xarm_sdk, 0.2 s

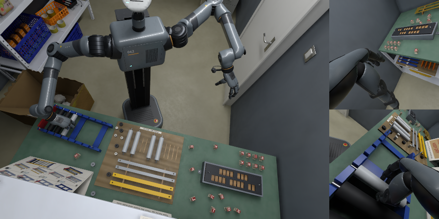R 243 -559 50, -6 -9 -99, 57 81 -11, 32, tips 17 23 123, 26 71 124, 6 71 125, -14 43 56. L 399 442 324, 0 0 -100, -90 -43 0, 96, tips 17 13 122, 29 -106 123, 6 -107 125, -18 -107 121. Base. Camera 788 -160 1178, -38 21 -90, 31 95 9
right.set_servo_cartesian([242.6, -559.2, 49.8, -173.6, 0.1, 144.7])
right.set_gripper_position(285)
right.move_thumb(16.9, 22.6, 123.4)
right.move_index(25.8, 71.3, 124.5)
right.move_middle(5.6, 71.2, 124.7)
right.move_ring(-13.6, 43.0, 56.3)
left.set_servo_cartesian([399.2, 442.1, 324.3, -179.9, -0.1, -64.4])
left.set_gripper_position(850)
left.move_thumb(16.9, 12.6, 122.0)
left.move_index(29.1, -106.0, 123.5)
left.move_middle(5.6, -106.9, 124.6)
left.move_ring(-18.0, -107.0, 121.0)
base.move(0.0, 0.0, 0.0)

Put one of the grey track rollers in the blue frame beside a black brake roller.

right.set_servo_cartesian([242.7, -559.2, 50.2, -173.6, 0.1, 144.7])
right.set_gripper_position(304)
right.move_thumb(16.9, 22.1, 123.4)
right.move_index(25.6, 71.6, 124.4)
right.move_middle(5.6, 72.5, 124.7)
right.move_ring(-13.6, 42.0, 59.8)
left.set_servo_cartesian([399.2, 442.0, 324.4, -179.9, -0.1, -64.4])
